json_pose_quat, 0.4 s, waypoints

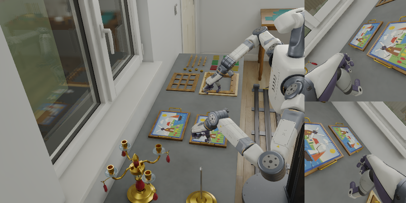R 423 -305 123, 0 0 -100, 96 28 0, 33, tips 15 14 109, 15 80 110, 7 44 74, -10 40 66, -21 39 59. L 490 169 124, 1 0 -100, -84 55 -1, 29, tips 16 -17 107, 16 -77 107, 6 -43 74, -10 -40 66, -21 -39 60. Base. Camera 473 1370 1126, 17 -83 -53, -98 -15 -9
{"right": {"position": [0.423, -0.305, 0.123], "rotation": [0.000, 0.600, 0.800, 0.002], "gripper": 0.033, "thumb": [0.015, 0.014, 0.109], "index": [0.015, 0.080, 0.110], "middle": [0.007, 0.044, 0.074], "ring": [-0.010, 0.040, 0.066], "little": [-0.021, 0.039, 0.059]}, "left": {"position": [0.490, 0.169, 0.124], "rotation": [0.001, -0.476, 0.879, -0.003], "gripper": 0.029, "thumb": [0.016, -0.017, 0.107], "index": [0.016, -0.077, 0.107], "middle": [0.006, -0.043, 0.074], "ring": [-0.010, -0.040, 0.066], "little": [-0.021, -0.039, 0.060]}, "base": [0.000, 0.000, 0.000]}

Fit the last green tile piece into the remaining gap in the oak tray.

{"done": true}
